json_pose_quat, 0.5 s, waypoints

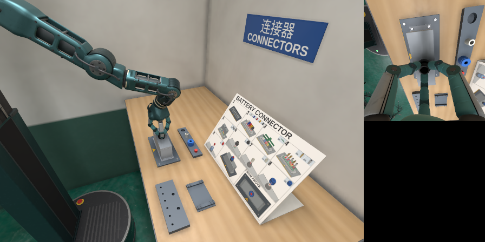R 518 -16 900, 2 -2 -100, 87 -50 2, 19, tips 0 -17 152, 15 9 153, -16 9 153. Base. Camera 465 -704 1432, 18 81 -56, 97 -23 -2
{"arm": {"position": [0.518, -0.016, 0.900], "rotation": [0.011, 0.866, 0.500, 0.002], "gripper": 0.019, "thumb": [0.000, -0.017, 0.152], "index": [0.015, 0.009, 0.153], "middle": [-0.016, 0.009, 0.153]}, "base": [0.000, 0.000, 0.000]}

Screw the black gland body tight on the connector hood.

{"arm": {"position": [0.518, -0.016, 0.899], "rotation": [0.002, 0.996, 0.088, -0.001], "gripper": 0.005, "thumb": [0.000, -0.002, 0.145], "index": [-0.004, -0.004, 0.141], "middle": [0.005, -0.003, 0.141]}}
